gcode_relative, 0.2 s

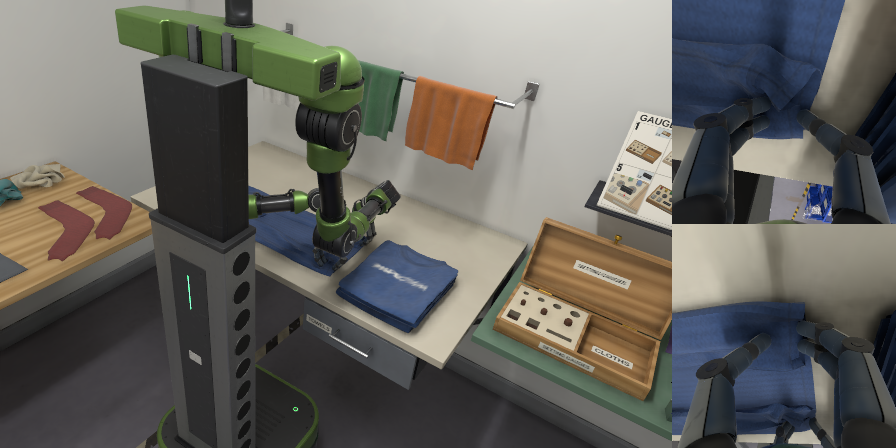R 520 -124 821, 0 6 -100, -10 -99 -6, 28, tips 0 -23 145, 12 22 146, -12 22 146. L 324 -120 820, 0 6 -100, 4 -100 -6, 29, tips 0 23 145, 12 -23 146, -12 -23 146. Base. Camera -881 -799 1854, 74 41 -53, 53 -85 8

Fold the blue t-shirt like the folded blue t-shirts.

T1 G91 G1 X0.5 Y2.7 Z-0.3 A0.0 B0.0 C0.0 S21.8
T1 M100 (thumb) 0.0 1.6 0.0
T1 M100 (middle) 0.0 -1.2 0.4
T2 G91 G1 X0.6 Y3.1 Z-0.2 A0.0 B0.0 C0.0 S22.9
T2 M100 (index) 0.0 1.8 0.0
T2 M100 (middle) 0.0 1.2 0.0
